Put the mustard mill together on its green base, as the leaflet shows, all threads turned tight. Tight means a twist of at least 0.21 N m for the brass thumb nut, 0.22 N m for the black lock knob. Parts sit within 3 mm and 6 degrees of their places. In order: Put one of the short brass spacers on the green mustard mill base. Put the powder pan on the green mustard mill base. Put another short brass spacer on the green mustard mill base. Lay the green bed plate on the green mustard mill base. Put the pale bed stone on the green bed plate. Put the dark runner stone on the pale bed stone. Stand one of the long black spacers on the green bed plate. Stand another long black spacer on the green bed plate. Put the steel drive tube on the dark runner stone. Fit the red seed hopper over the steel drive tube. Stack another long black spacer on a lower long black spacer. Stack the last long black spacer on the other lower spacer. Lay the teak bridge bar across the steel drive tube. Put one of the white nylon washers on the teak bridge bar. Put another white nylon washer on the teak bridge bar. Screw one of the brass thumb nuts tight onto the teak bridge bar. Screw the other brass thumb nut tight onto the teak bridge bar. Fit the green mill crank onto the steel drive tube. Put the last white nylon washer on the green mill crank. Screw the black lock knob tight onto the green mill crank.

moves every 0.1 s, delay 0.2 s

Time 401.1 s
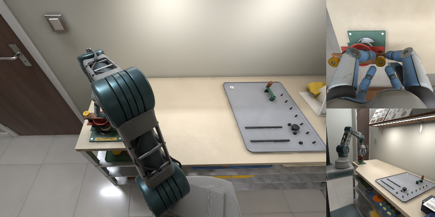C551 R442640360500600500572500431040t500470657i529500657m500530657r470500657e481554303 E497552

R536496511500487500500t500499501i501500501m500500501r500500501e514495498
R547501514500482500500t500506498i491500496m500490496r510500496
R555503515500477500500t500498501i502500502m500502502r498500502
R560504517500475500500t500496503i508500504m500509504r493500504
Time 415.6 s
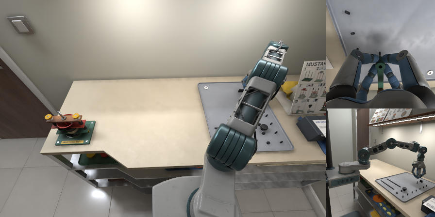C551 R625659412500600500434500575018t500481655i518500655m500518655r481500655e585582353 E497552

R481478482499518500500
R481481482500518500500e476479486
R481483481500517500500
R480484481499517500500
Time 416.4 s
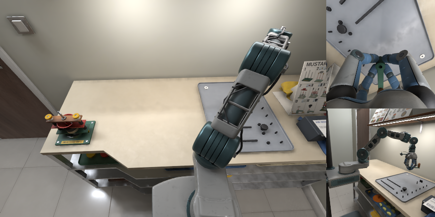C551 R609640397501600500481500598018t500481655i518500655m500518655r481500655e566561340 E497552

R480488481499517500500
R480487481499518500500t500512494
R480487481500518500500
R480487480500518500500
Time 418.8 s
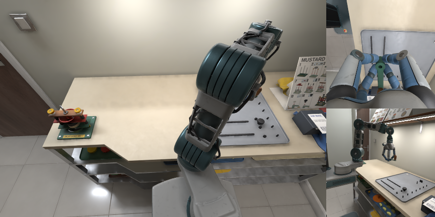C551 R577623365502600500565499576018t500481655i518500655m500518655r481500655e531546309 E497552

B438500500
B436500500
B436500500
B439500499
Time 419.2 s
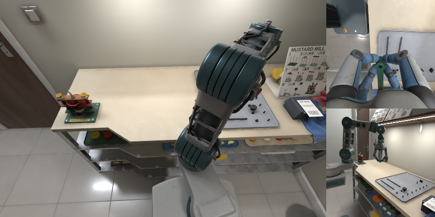C551 R577622365502600500565499576018t500481655i518500655m500518655r481500655e531546309 E497552

B445500499
B452500499
B459500500
B469500500
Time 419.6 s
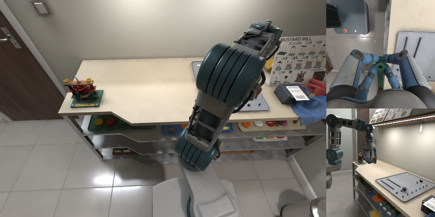C551 R577622365502600500565499576018t500481655i518500655m500518655r481500655e531546310 E497552

B480500500
B491500500
B498500504
B500500513
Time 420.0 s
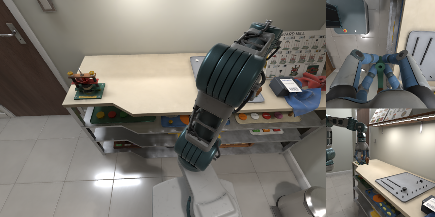C551 R577622365502600500565499576018t500481655i518500655m500518655r481500655e531546310 E497552

B500500525
R499499499 B501500537
B501500547
R499500501 B500500555
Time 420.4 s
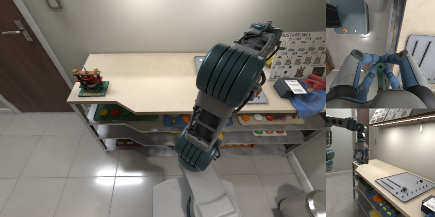C551 R577622365502600500565499576018t500481655i518500655m500518655r481500655e531546310 E497552

B500500563
R499499500 B500500569
B500500573
B500500575
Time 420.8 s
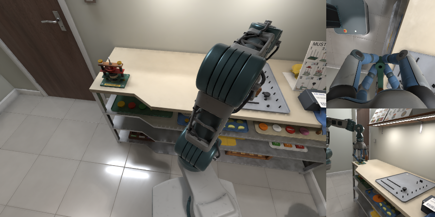C551 R576622365502600500565499576018t500481655i518500655m500518655r481500655e531546310 E497552

B500500576
R500500500 B500500574
B500500571
Ri479499487r522499487 B499500566
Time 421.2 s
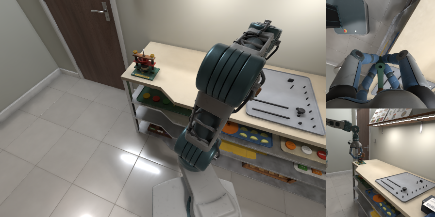C551 R576622365502600500565499576018t500481655i518500655m500518655r481500655e531546309 E497552

B499500560
B500500552
R501500500 B500500542
B500500531
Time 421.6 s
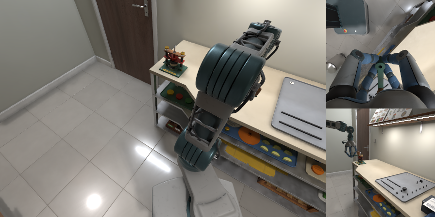C551 R576622365502600500565499576018t500481655i518500655m500518655r481500655e531546310 E497552

B500500520
R501500499 B500500509
B504500497
B511500485
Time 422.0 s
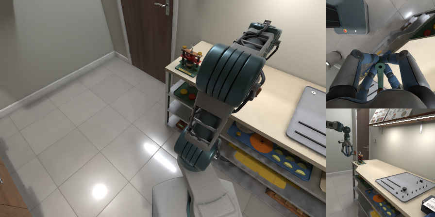C551 R576622365502600500565499576018t500481655i518500655m500518655r481500655e531546310 E497552

R501500502t500511495i479499488m499479487r522499487 B521499472
Ri479499488m499479487r522499487 B530499460
Ri479499488r522499487 B537498452
R501500500i479499488r522499487 B544497444
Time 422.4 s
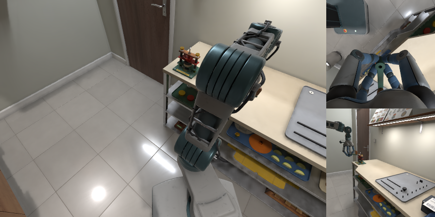C551 R577622365502600500565498576018t500481655i518500655m500518655r481500655e531546310 E497552

Ri479499488m499479488r522499487 B551497437
Ri479499488m499479488r522499487 B555496433
R500500501500501500500i479499488m499479488r522499487 B558496428
R501500500i479499488m499479488r522499487 B560496426
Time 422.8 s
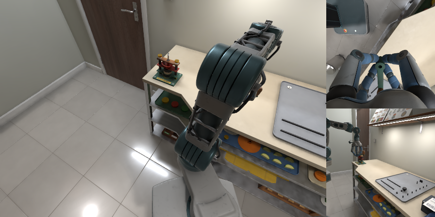C551 R577622365502600500565499576018t500481655i518500655m500518655r481500655e531546310 E497552

Ri479498488m499479488r522498487 B560496427
Ri479498488m499479488r522498487 B559496427
Ri479498488m499479488r522498487 B556496431
Ri479498488m499479488r522498487 B552496437
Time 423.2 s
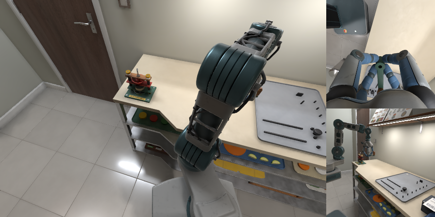C551 R577622365502600500566499575018t500481655i518500655m500518655r481500655e531546309 E497552

Ri479498488m499479488r522498487 B546497445
Ri479498488m499479488r522498487 B539498454
Ri479498488m499479488r522498487 B532498462
R499499499i479498488m499479488r522498487 B523499472
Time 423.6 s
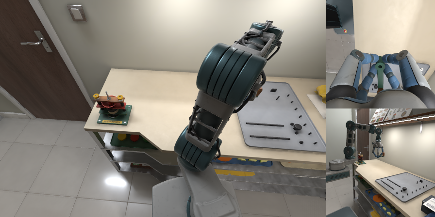C551 R577623365502600500566499575018t500481655i518500655m500518655r481500655e531546309 E497552

Ri479498488m499479488r522498487 B514499484
R498499498i479498488m499479488r522498487
Ri479498488m499479488r522498487
R500499499i479498488m499479488r522498487
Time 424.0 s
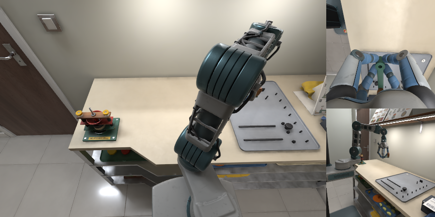C551 R577623365502600500566499575018t500481655i518500655m500518655r481500655e531546309 E497552

R500499500500499500500i479498488m499479488r522498487
Ri479498488m499479488r522498487
R500500500i479498488m499479488r522498487
Ri479498488m499479488r522498487
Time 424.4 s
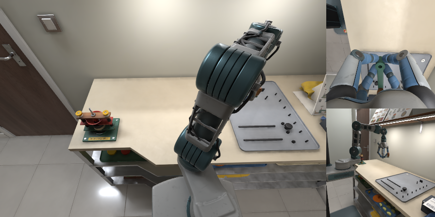C551 R576622365502600500565499576018t500481655i518500655m500518655r481500655e531546309 E497552

Ri479498488m499479488r522498487
Ri479498488m499479488r522498487
Ri479498488m499479488r522498487
Ri479498488m499479488r522498487 B500500500
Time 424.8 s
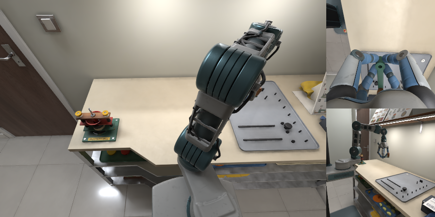C551 R576622365502600500565499576018t500481655i518500655m500518655r481500655e531546309 E497552

R496496500i479498488m499479488r522498487
R489490499i479498488m499479488r522498487
R477489499i479498488m499479488r522498487
R464494498i479498488m499479488r522498487
R452498497i479497488m499479488r522497487
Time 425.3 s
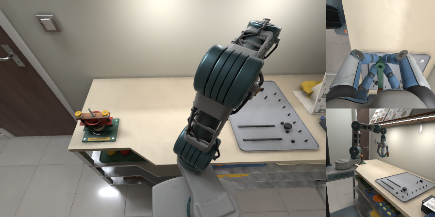C551 R573620365502600500565499576018t500481655i518500655m500518655r481500655e529546308 E497552

R446499497i479497488m499479488r522497487
R444499497i479497488m499479488r522497486
R444500497i479497488m499479488r522497486
R445500497i479497488m499479488r522497486
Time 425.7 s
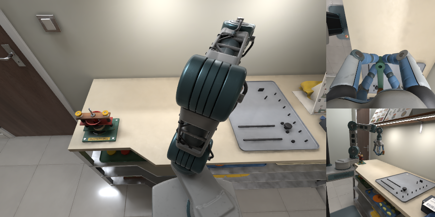C551 R552619364502600500565498576018t500481655i518500655m500518655r481500655e520546301 E497552

R444500497i479497488m499479488r522497487
R444499498i479497488m499479488r522497487
R444499497i479497488m499479488r522497487
R445500497i479497488m499479488r522497487
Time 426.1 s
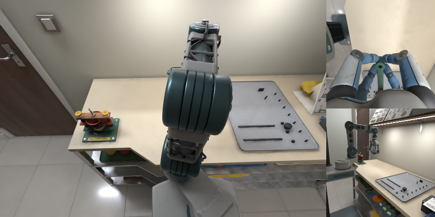C551 R528619362502600500565498576018t500481655i518500655m500518655r481500655e513546293 E497552

R445500497i479497488m499479488r522497487
R444499498i479497488m499479488r522497487
R444500497i479497488m499479488r522497487
R444500497i479497488m499479488r522497487
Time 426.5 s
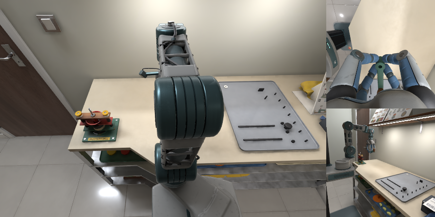C551 R504619361503600500565499576018t500481655i518500655m500518655r481500655e508546290 E497552

R444499497i479497488m499479488r522497487
R445499498i479497488m499480488r522497487
R445500498i479497488m499480488r522497487
R444500498i479497488m499480488r522497487
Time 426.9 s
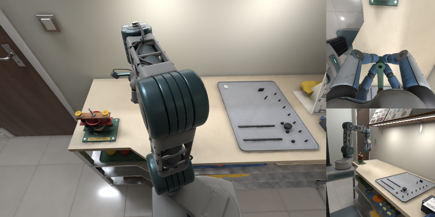C551 R479619360503600500565499576018t500481655i518500655m500518655r481500655e503546292 E497552

R444500497i479497488m499480488r522497487e474506510
R445500497i479497488m499480488r522497487
R445500497i479497488m499480488r522497487
R445500499i479497488m499480488r522497487
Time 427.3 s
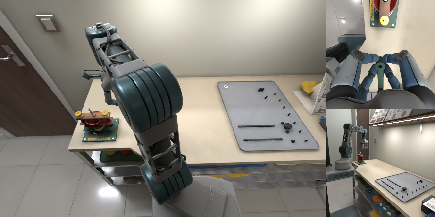C551 R455619358503600499565499576018t500481655i518500655m500518655r481500655e493548297 E497552

R445500499i479497488m499480488r522497487
R451500498i479497488m499480488r522497487
R462500499i479497488m499480488r522497487
R471499501i479497488m499480488r522497487
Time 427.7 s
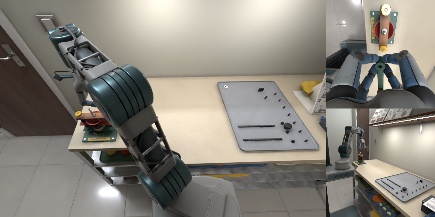C551 R431619357503600500565499576018t500481655i518500655m500518655r481500655e480553303 E497552

R475501501i479497488m499480488r522497487
R478505500i479497488m499480488r522497487
R483507499i479497488m499480488r522497487
Ri479497488m499480488r522497487
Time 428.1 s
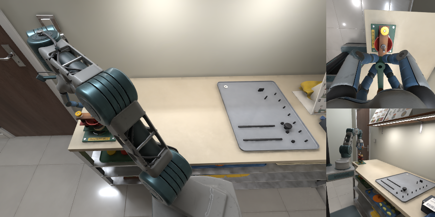C551 R418620356502600500565499576018t500481655i518500655m500518655r481500655e471559308 E497552

R498500501i479497488m499480488r522497487
Ri479497488m499480488r522497487
Ri479497488m499480488r522497487
R501502501i479497488m499480488r523497487
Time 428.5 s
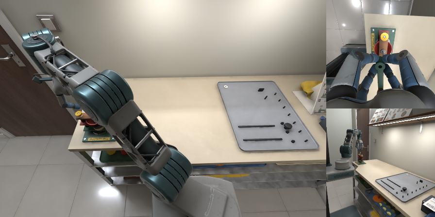C551 R415622356502600500565499576018t500481655i518500655m500518655r481500655e468562310 E497552

R503507504i479497488m499480488r523497487e494505494
R505511506500501500500i479497488m499480488r523497486e492507492
R505513505i479496488m499480488r523497486e496506494
R505512505i479496488m499480488r523497486
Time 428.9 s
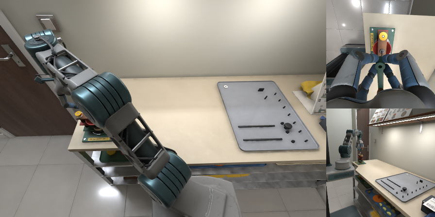C551 R416623358502600500565499576018t500481655i518500655m500518655r481500655e467563309 E497552

R504506504i479496488m499480488r523496486
R501502501i479496488m499480488r523496486
Ri479496488m499480488r523496486
Ri479496488m499480488r523496486
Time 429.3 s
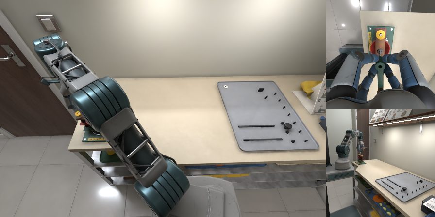C551 R417627359502600500566499575018t500481655i518500655m500518655r481500655e466565308 E497552

Ri479496488m499480488r523496486
R500502499500501499500i479496488m499480488r523496486
R500504499499501498500i479496487m499480488r523496486
R501505500i479496487m499480488r523496486
R501506500i479496488m499480488r523496486
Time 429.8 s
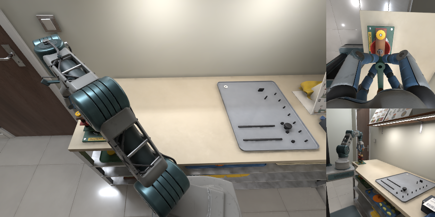C551 R417628359502600500566499575018t500481655i518500655m500518655r481500655e466565308 E497552

R500506499i479496488m499480488r523496486
R500506499i479496488m499480488r523496486
Ri479496488m499480488r523496486
Ri479496488m499480489r523496486
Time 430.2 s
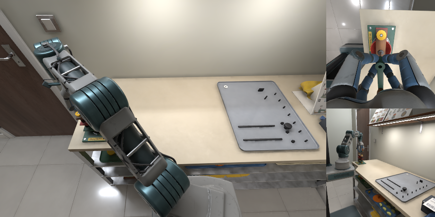C551 R417630359504600499566498575018t500481655i518500655m500518655r481500655e465566308 E497552

Ri479496488m499480489r523496486
Ri479496488m499480489r523496486
R500503500i479496488m499480488r523496486
R500510500i479496488m499480488r523496486
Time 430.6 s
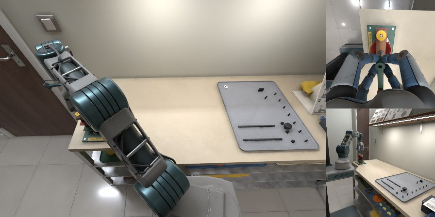C551 R417631359504600499566498575018t500481655i518500655m500518655r481500655e465566308 E497552

R501516500i479496488m499480489r523496486
R501519501i479496488m499480489r523496486
R500519500i479496488m499481489r523496486
R500514500i479496488m499480489r523496486
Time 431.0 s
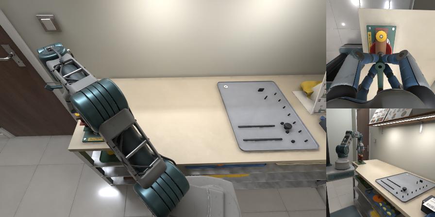C551 R417635359504600499566498575018t500480655i518500655m500518655r481500655e465566308 E497552

R501508500t500507497i487497493m499488493r514497492
R501503500t500501500i498500499m500498499r503500499
Rt500498500i502500500m500502500r498500500
Rt500496500i504500500m500503500r496500500
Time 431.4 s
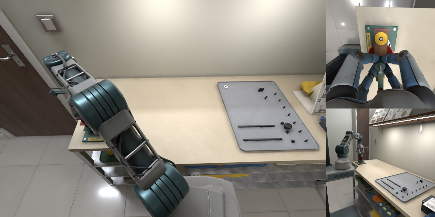C551 R417641359504600499566498575019t500480655i518500655m500518655r481500655e464567308 E497552

Rt500496500i504500500m500504500r496500500
hold
Rt500498500i503500500m500504500r497500500
Rt500497501i504500501m500505501r497500501
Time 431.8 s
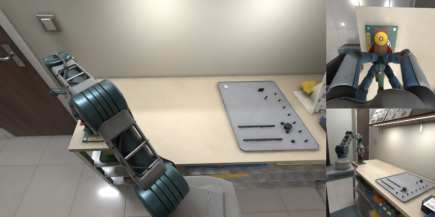C551 R417641359504600499566498575026t500477656i522500655m500521655r477500656e464567308 E497552

Rt500497501i504500501r497500501
R500500500t500497501i504500501m500504501r497500501
Ri503500501m500502501
Rm500502501r498500501
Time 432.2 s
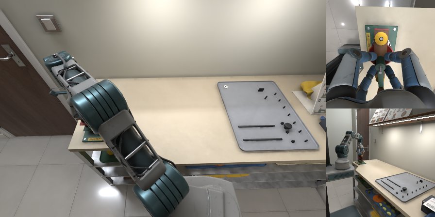C551 R417641359504600499566498575035t500473657i526500656m500527656r473500656e464567308 E497552

Ri501500501
hold
hold
hold
